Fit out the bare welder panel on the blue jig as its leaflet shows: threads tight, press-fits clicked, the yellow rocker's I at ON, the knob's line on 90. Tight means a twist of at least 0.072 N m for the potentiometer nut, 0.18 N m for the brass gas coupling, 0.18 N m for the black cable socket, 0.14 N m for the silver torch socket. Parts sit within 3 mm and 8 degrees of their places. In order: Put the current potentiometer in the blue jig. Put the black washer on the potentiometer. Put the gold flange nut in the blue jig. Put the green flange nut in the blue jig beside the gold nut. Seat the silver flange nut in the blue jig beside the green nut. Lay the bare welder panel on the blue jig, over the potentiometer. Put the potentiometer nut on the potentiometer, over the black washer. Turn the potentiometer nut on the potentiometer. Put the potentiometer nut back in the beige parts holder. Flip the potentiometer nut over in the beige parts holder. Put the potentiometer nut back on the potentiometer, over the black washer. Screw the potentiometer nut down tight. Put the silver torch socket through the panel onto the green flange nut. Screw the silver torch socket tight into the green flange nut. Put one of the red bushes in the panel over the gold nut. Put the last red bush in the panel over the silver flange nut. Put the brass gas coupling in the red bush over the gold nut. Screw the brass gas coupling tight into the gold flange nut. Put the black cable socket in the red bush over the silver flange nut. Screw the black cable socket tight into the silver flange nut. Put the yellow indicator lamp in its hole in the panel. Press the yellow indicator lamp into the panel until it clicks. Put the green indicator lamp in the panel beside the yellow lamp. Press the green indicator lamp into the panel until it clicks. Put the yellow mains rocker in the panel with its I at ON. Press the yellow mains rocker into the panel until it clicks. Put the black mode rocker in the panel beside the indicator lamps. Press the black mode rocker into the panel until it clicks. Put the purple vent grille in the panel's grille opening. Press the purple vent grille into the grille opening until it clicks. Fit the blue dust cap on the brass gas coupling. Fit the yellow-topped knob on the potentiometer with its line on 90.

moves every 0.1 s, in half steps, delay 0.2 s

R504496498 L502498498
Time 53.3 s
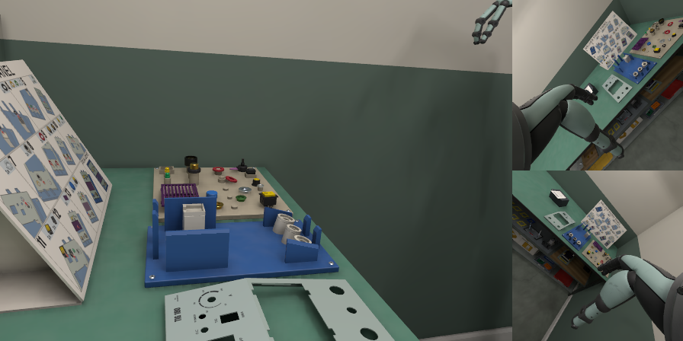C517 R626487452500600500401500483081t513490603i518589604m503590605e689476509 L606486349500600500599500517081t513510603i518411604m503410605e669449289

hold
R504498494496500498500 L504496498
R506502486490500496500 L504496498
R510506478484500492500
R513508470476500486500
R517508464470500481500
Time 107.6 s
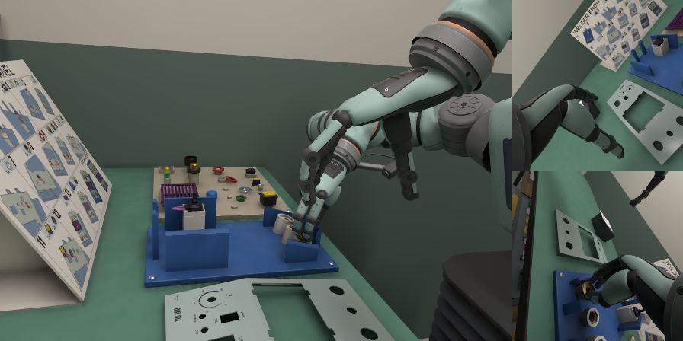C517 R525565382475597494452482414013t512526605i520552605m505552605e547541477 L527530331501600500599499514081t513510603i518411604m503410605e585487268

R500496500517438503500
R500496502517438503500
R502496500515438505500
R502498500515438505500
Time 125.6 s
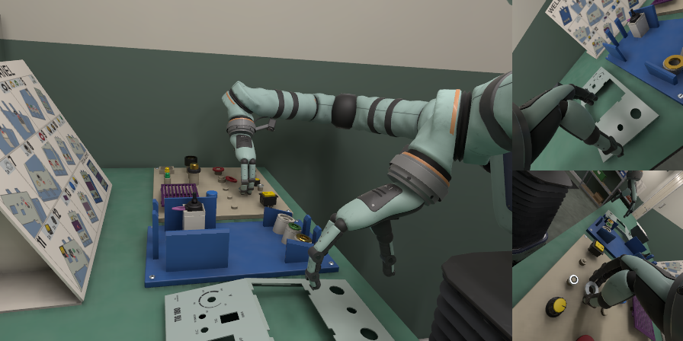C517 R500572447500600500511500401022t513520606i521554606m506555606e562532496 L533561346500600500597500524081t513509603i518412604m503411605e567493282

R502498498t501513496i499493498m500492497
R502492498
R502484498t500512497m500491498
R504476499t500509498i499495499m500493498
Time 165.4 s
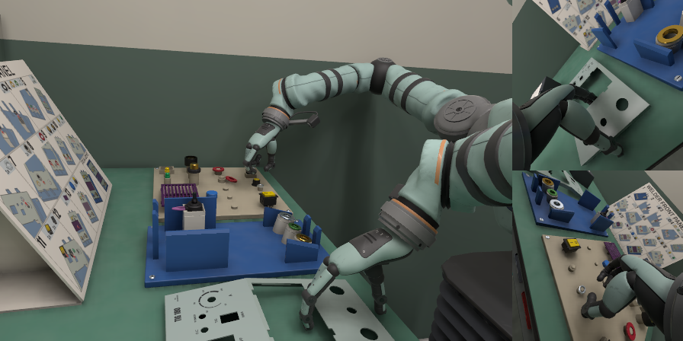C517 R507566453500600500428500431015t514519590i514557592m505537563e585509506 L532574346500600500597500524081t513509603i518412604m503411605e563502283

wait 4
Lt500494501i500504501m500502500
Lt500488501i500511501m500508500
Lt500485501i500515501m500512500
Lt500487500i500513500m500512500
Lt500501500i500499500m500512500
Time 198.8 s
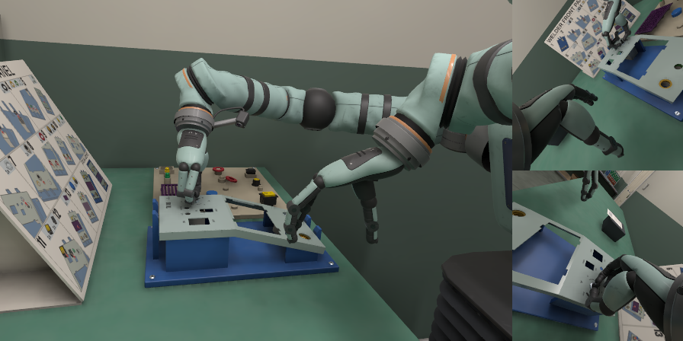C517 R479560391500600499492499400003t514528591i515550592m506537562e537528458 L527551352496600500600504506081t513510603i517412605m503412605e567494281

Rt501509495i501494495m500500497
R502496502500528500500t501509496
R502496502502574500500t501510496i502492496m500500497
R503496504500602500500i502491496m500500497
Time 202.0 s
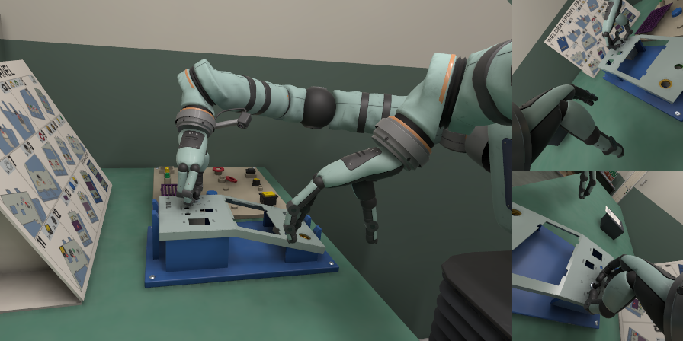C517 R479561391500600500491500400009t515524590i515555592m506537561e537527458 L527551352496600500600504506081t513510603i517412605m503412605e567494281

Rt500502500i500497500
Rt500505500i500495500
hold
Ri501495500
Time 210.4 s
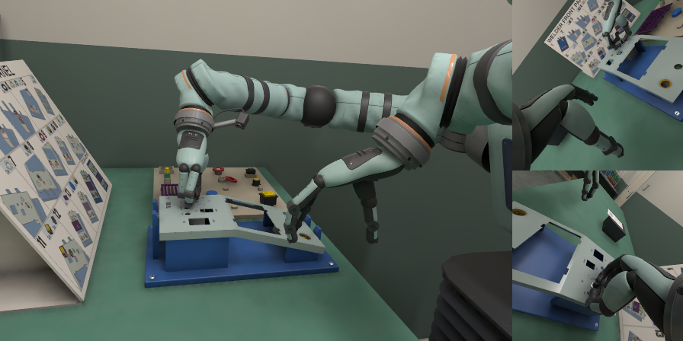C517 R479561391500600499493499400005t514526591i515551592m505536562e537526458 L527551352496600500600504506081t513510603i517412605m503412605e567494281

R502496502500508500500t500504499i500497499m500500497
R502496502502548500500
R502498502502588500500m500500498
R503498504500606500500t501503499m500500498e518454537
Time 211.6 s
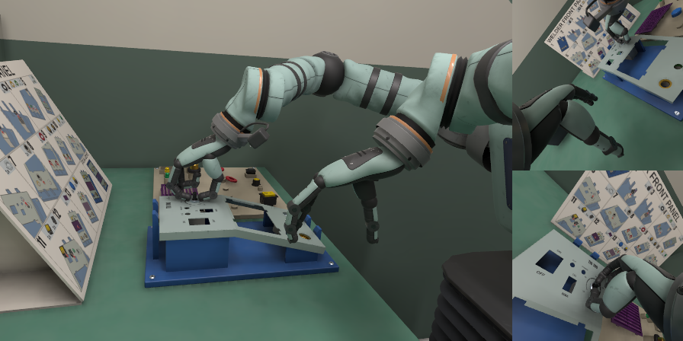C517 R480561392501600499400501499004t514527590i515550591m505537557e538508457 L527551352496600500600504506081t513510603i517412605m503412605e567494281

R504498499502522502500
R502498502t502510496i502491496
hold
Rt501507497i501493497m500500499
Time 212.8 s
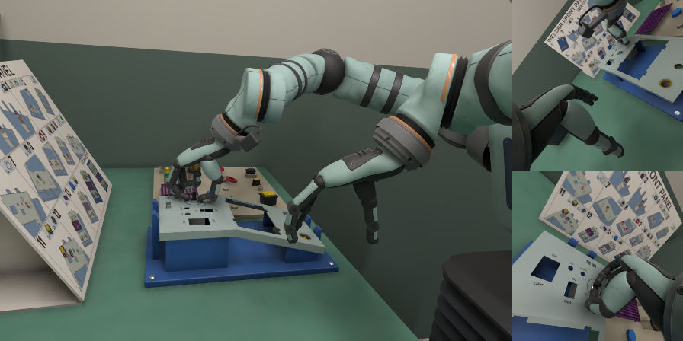C517 R480561392501600500400501504007t514525590i515552591m505537554e538509457 L527551352496600500600504506081t513510603i517412605m503412605e567494281

R500498498498390500500
R500498498498390500500
R502498498498390500500
R504498497498396500500
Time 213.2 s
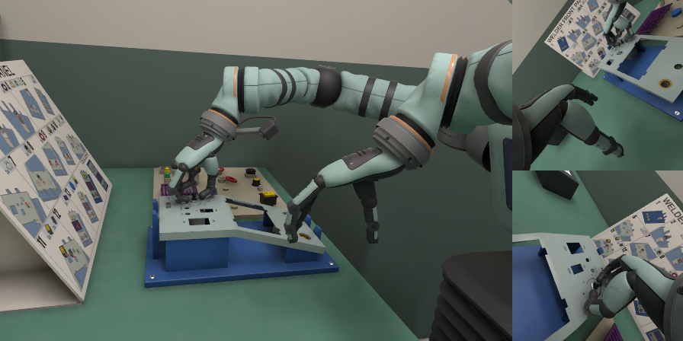C517 R479561392500600501430501429010t514524590i515555591m505537554e540517467 L527551352496600500600504506081t513510603i517412605m503412605e567494281

R505498497498436500500
R505500497498476500500
Ri500500501
hold
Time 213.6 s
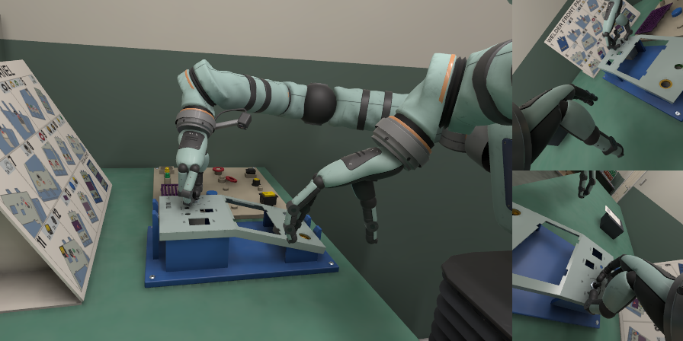C517 R479561391500600499490499400010t514524590i514555592m505537554e537525459 L527551352496600500600504506081t513510603i517412605m503412605e567494281

R502498500t500502500i500498500m500499508
Rt501505500i501495500
hold
Rt500503500i500495500
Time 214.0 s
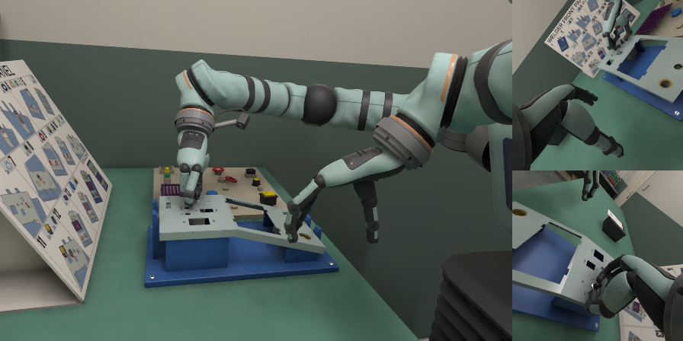C517 R480561391500600499493499400009t514524590i515554592m505537556e537525458 L527551352496600500600504506081t513510603i517412605m503412605e567494281

Rt500498500i500499500
Rt500501498i500497498
R502500500500508500500t500502498i501497498m500500498
R500498502502548500500t500504499i500496499
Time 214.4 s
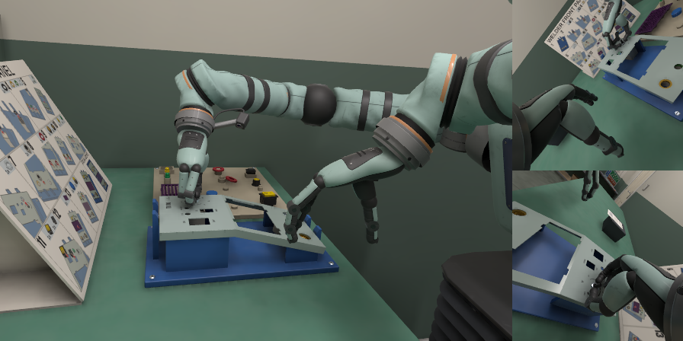C517 R479561391500600499493499400005t515526591i515551592m505536562e537525458 L527551352496600500600504506081t513510603i517412605m503412605e567494281

R501498504502588500500m500500497
R503498504500606500500
R504498501498610500500i501496498m500500498
R502500502498610500500e502448487
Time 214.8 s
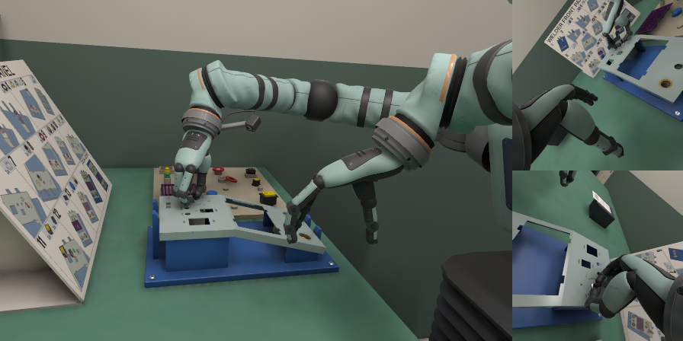C517 R479561391500600501468501405004t515526590i515550591m505536560e539522464 L527551352496600500600504506081t513510603i517412605m503412605e567494281

R502500502498610500500
R504500499500608502500
R504500499502610502500
R502500502502612500500
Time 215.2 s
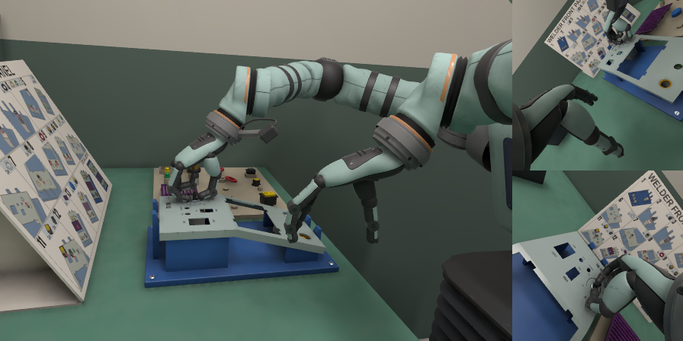C517 R479561392501600500409501459004t514527590i515550592m505536558e540511464 L527551352496600500600504506081t513510603i517412605m503412605e567494281

R504498501502602502500t501504499i500495498m500501499e488468400
R504498499502564502500
R502498500502524502500t501505498i501494497m500500498
hold
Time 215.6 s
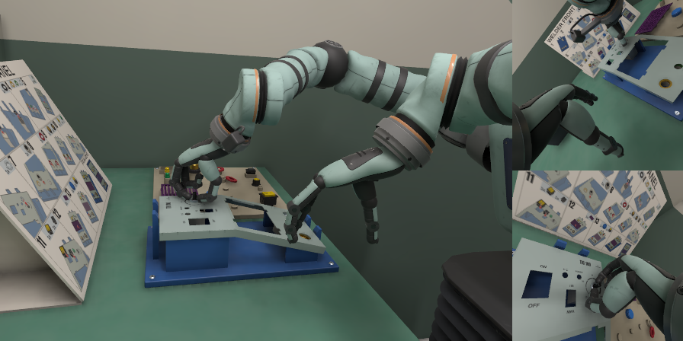C517 R480561392501600499412501547004t514527590i515550591m505537558e537503446 L527551352496600500600504506081t513510603i517412605m503412605e567495281

hold
R502498502500498500500t500503499i501496498
R502500500500488500500t500501500i500499499
R502500500500450500500t500499500i500501500m500500501
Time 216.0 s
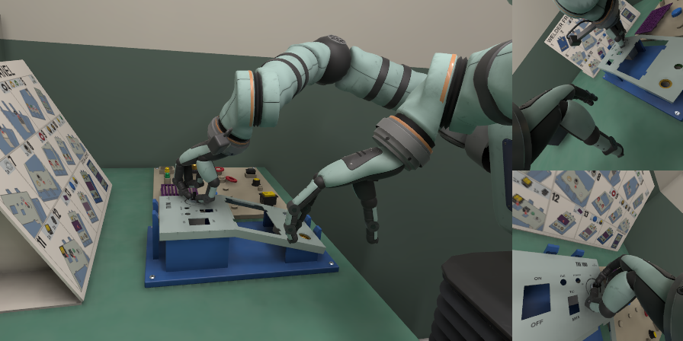C517 R480561392500600499418500557004t515527589i515550592m505537556e537501443 L527551352496600500600504506081t513510603i517412605m503412605e567495281

R500500500500412500500t500498500
R500500502500394500500t500497500i500502500
R500498500500390500500t499497500i499503500
R500498498500390500500i499503501
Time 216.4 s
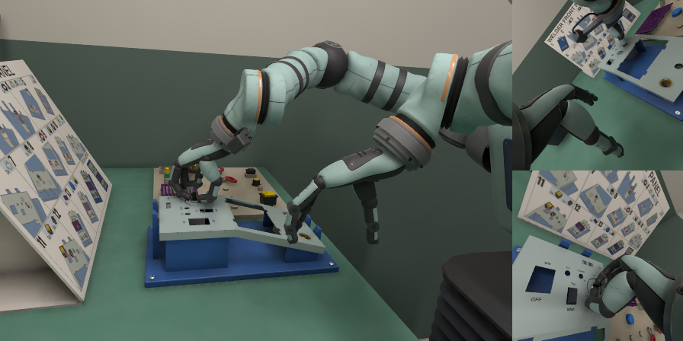C517 R480561392500600500403500524005t515526589i515550591m505536556e538505453 L527551351496600500600504506081t513510603i517412605m503412605e567495281

R500498498498390500500t500500501
R502498498498390500500t500501500i499502501
R500500500498390500500t500501500
R500500498498392500500
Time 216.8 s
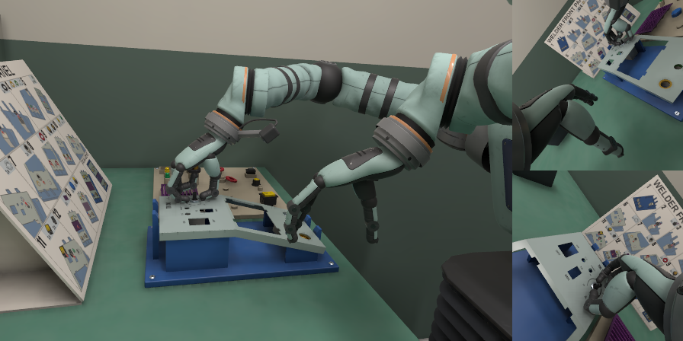C517 R480561392501600501417501444008t514524589i515553591m505537557e540514466 L527551352496600500600504506081t513510603i517412605m503412605e567495281

R504500497498398500500
R505498497496436501500i500501501
R504498497498476500500
R504498499
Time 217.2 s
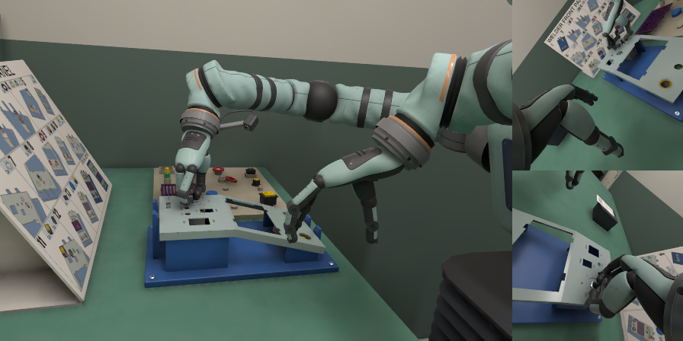C517 R479561391500600501482500402008t515525589i515553591m505537557e537524460 L527551352496600500600504506081t513510603i517412605m503412605e567495281

hold
hold
Rt500502501i500498501m500500506
Rt500504501i500496500
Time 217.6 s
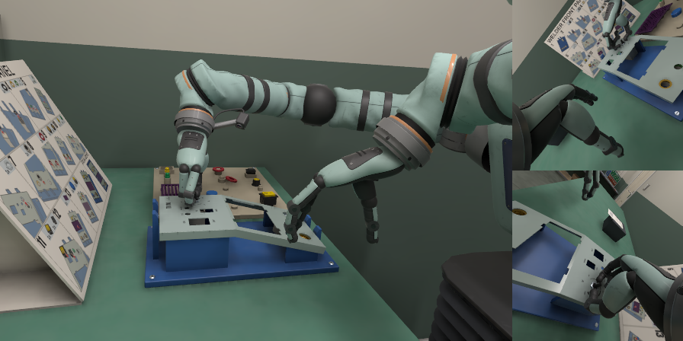C517 R479561391500600499493499400008t515525589i515554591m505537557e537525458 L527551352496600500600504506081t513510603i517412605m503412605e567494281

Ri500495500
Rt500498500i501495500
Rt500500499i500498499
Rt501503498i501497498m500500498
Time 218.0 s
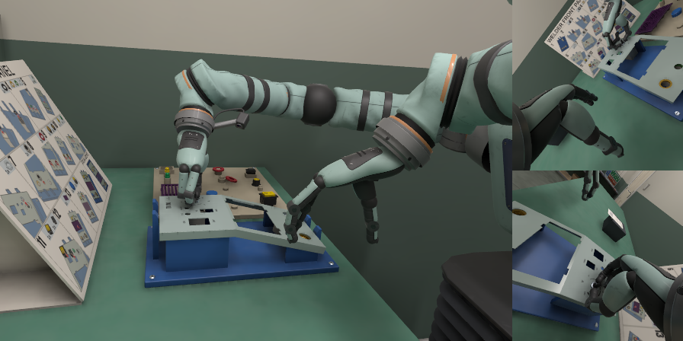C517 R479561391500600499493499400005t514527591i515551592m505536562e537525458 L527551352496600500600504506081t513510603i517412605m503412605e567495281

R502500502500508500500e500496500
R502500502500548500500t501505499m500500497e510482529
R500500502500588500500i500497499
R503500504500606500500m500500498
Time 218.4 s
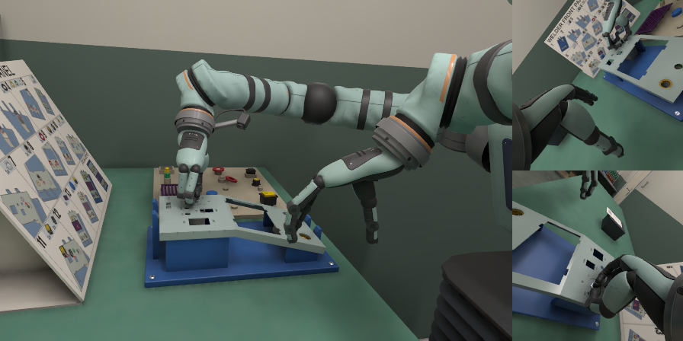C517 R479561391500600500490500400005t515526590i515550591m505536561e537525459 L527551352496600500600504506081t513510603i517412605m503412605e567494281

R503500504498610500500t501503499m500500498
R502500502498610500500
R502500500500610500500
R504500499500610500500
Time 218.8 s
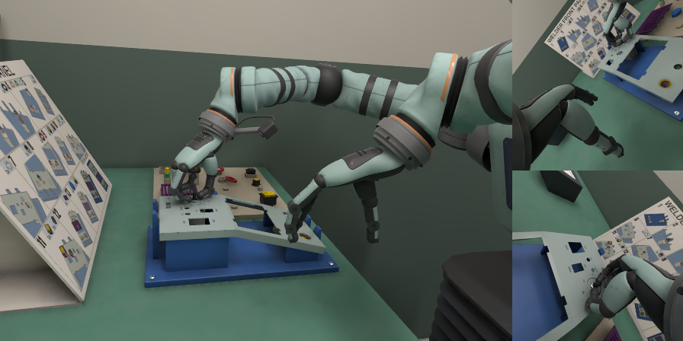C517 R479561392501600500419501441004t514527589i515550591m505537558e541515467 L527551352496600500600504506081t513510603i517412605m503412605e567494281

R504498501500610502500
R504498501502612502500
R504498499502604502500e490468400
R504498499502564502500
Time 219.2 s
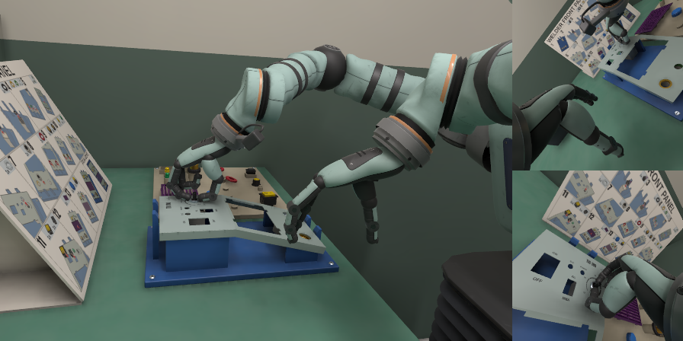C517 R480561392501600499402501520004t515527589i515550591m505536558e539506456 L527551352496600500600504506081t513510603i517412605m503412605e567495281

R502498500502522502500
hold
Rt501503500
hold
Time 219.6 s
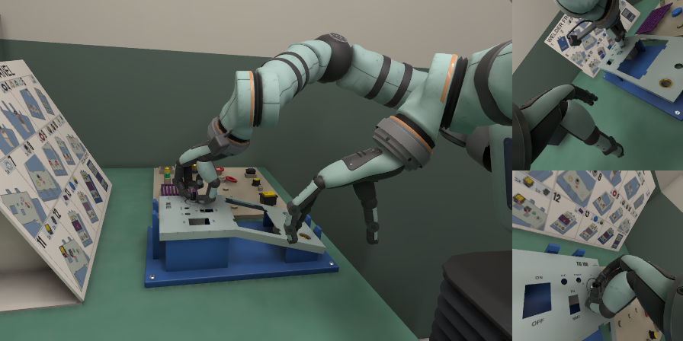C517 R480561392500600500417500556004t515527589i515550591m505536558e538501443 L527551352496600500600504506081t513510603i517412605m503412605e567494281

hold
Rt500501500i500499500
R502500500500490500500t500499500i500501500
R500500500500450500500t500498500
R500500500500412500500t500497500i500502500
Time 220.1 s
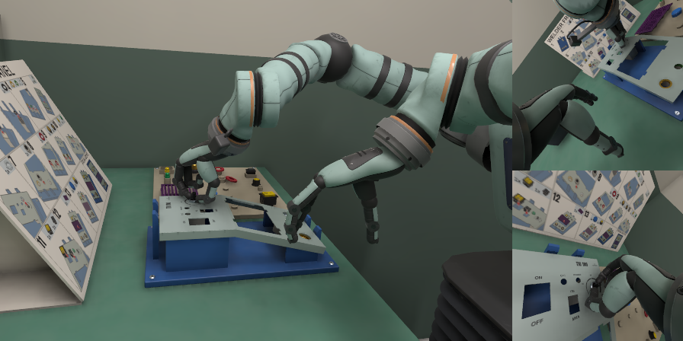C517 R480561392500600500417500556004t515527590i515550591m505536558e538501443 L527551352496600500600504506081t513510603i517412605m503412605e567494281

R500498502500394500500i500502500
R500498502498390500500
R500498500498390500500i499502501
R500498498498390500500i499502501
